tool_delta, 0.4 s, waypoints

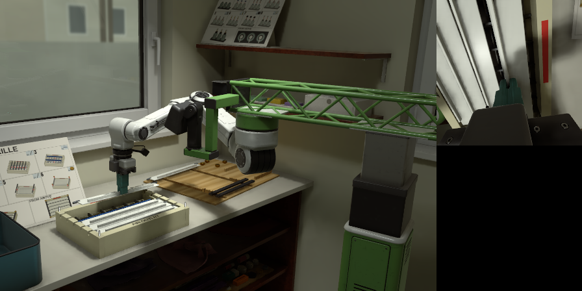R -325 557 1507, -1 100 -2, -73 0 69, 4. Base. Camera 678, 1 25 97, 100 -3 0

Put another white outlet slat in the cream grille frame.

R533480520500501501496 B500500500
